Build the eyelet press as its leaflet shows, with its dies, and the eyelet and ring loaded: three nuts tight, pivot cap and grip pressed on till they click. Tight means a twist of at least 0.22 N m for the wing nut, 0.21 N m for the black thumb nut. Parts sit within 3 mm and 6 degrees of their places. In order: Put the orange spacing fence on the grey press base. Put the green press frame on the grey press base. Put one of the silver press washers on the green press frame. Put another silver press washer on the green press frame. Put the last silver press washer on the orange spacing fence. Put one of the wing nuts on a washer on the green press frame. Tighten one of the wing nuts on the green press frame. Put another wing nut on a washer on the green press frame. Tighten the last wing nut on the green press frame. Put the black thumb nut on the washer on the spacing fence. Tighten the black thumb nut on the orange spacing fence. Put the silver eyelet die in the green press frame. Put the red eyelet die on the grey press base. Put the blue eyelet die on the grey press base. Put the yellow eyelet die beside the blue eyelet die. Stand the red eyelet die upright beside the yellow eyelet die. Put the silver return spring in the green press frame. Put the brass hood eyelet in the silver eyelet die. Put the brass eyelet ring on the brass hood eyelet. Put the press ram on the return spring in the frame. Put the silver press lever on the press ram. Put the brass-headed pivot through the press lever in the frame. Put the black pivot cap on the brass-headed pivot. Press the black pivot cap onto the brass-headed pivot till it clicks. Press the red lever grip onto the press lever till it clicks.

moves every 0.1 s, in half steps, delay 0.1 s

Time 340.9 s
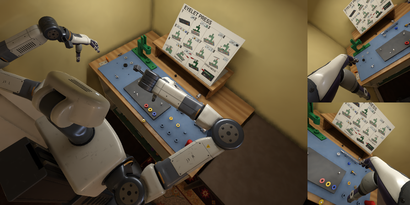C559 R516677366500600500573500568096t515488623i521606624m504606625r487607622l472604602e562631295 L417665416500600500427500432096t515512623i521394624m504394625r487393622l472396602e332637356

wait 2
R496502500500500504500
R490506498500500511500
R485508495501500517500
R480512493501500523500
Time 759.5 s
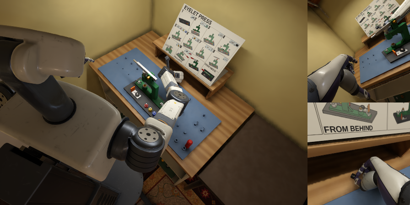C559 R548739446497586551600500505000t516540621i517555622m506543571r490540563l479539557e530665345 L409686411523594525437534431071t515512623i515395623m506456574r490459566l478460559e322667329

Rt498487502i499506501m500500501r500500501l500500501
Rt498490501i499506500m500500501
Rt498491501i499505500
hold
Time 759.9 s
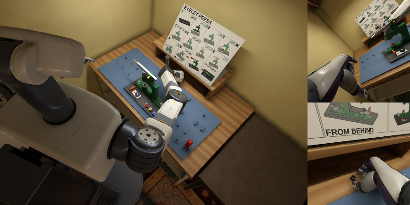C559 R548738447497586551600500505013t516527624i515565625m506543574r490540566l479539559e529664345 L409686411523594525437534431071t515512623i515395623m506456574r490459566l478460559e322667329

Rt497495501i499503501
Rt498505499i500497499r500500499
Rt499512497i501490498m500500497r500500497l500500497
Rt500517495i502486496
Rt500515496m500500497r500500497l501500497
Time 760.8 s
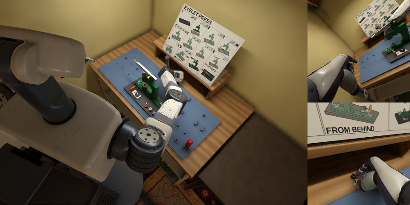C559 R548739447497586551600500505000t517537622i516559623m507543572r491540564l479539558e529664345 L409686411523594525437534431071t515512623i515395623m506456574r490459566l478460559e322667329

Ri499506501
Rt497491501
hold
hold
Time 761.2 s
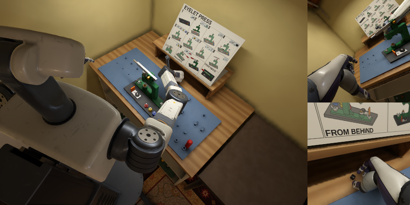C559 R548738447497586551600500505015t516526625i515567626m507543574r491540566l479539559e529664345 L409686411523594525437534431071t515512623i515395623m506456574r490459566l478460559e322667329

Rt496495500
Rt496496500
Rt496497500i499501500
Rt496498500
hold
Rt496499500i500499500
hold
Rt496500500
Rt496501500i500498500
hold
Rt495502500
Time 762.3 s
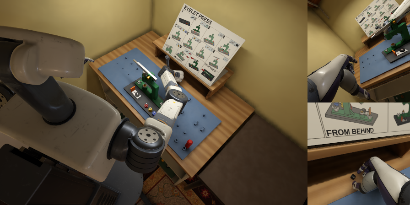C559 R548738447497586551600500505016t515525625i515568626m507543574r491540566l478539559e529664345 L409686411523594525437534431071t515512623i515395623m506456574r490459566l478460559e322667329

Ri500498500
hold
Rt496501500i500499500
hold
Rt496501499i500501500
hold
hold
R502508499t496502499
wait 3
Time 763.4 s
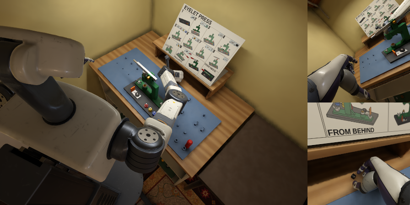C559 R548738447497586551600501505013t515526624i515566626m507543574r491540566l479539559e529664345 L409686411523594525437534431071t515512623i515395623m506456574r490459566l478460559e322667329

hold
Rt496502500
hold
Rt496503500
Ri500500499
hold
hold
Ri500500501
Ri500500501
hold
hold
Rt497501499
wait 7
Ri499500499
hold
Rt497502500
hold
Rt497502500i500500501
hold
hold
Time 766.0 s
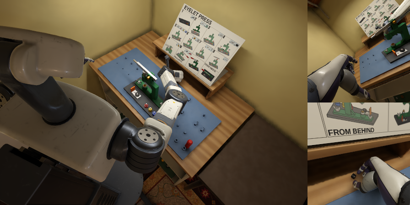C559 R547738447497586551600501505012t515527624i515566625m507543574r491540566l479539559e529664345 L409686411523594525437534431071t515512623i515395623m506456574r490459566l478460559e322667329

hold
hold
hold
hold
Ri500501499
hold
Ri500501500
hold
hold
Rt498502499i500499500
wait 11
Ri499499500
Rt497503500
hold
hold
hold
R501500493t498502500
R502494488
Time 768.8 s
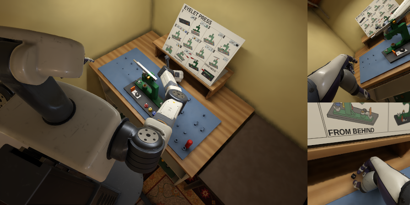C559 R548738447497586551600501506012t515528624i515566626m507543574r491540566l479539559e529664345 L409686411523594525437534431071t515512623i515395623m506456574r490459566l478460559e322667329

R502492488t498500500
Rt500499500i500501500
Rt501498500
Rt502498500
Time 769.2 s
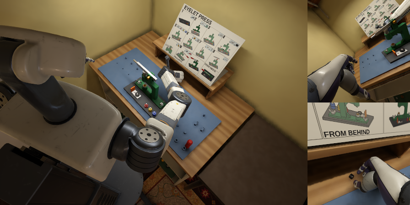C559 R548737445497586551600500505011t513529624i515566625m507543574r491540566l479539559e533665343 L410686411523594525437534431071t515512623i515395623m506456574r490459566l478460559e322667329

hold
hold
hold
R500500500
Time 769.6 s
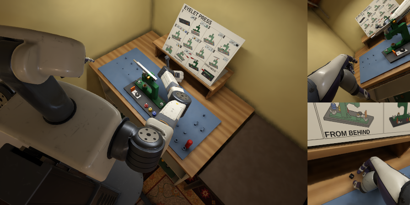C559 R548737445497586551600500505013t515527624i515567626m507543574r491540566l479539559e533665343 L409686411523594525437534431071t515512623i515395623m506456574r490459566l478460559e322667329

R502500499 B500500501
R507500497500502500500 B500500503
R512500493 B500500505
R517500488500502500500 B500500507
R522502484500504500500 B500500509
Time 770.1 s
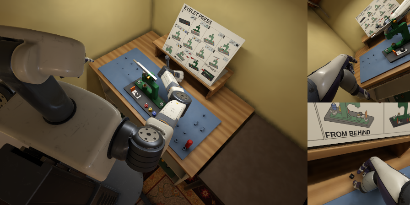C559 R548737446497586551600500505013t515527624i515567626m507543574r491540566l479539559e533665344 L409686411523594525437534430071t515512623i515395623m506456574r490459566l478460559e322667328

R524502481500506500500e522494491 B500500511
R528500479500506500500 B500500512
R534498477499506498500 B500500514
R537500474500506500500 B500500516
